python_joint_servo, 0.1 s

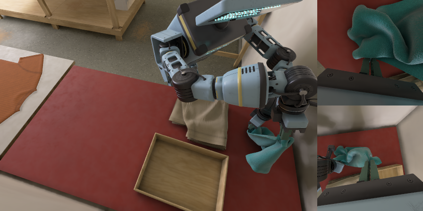R joints 143 26 -80 67 85 -93 -5, 678 -185 311, 43 5 -90, 65 -71 27, 4. L joints 120 -1 -87 62 85 -91 70, 580 -44 36, 3 1 -100, 12 -99 0, 6. Torso joints 323. Base. Camera 635 -651 833, -45 27 -85, 52 85 0
right.servo_j([2.493, 0.449, -1.399, 1.164, 1.479, -1.628, -0.082])
right.gripper.move(0.004)
left.servo_j([2.092, -0.021, -1.526, 1.085, 1.480, -1.582, 1.221])
left.gripper.move(0.006)
torso.move(0.323)
base.move(0.000, 0.000, 0.000)

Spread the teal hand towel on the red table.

right.servo_j([2.506, 0.446, -1.401, 1.148, 1.489, -1.630, -0.062])
right.gripper.move(0.006)
left.servo_j([2.126, -0.001, -1.505, 1.130, 1.481, -1.606, 1.240])
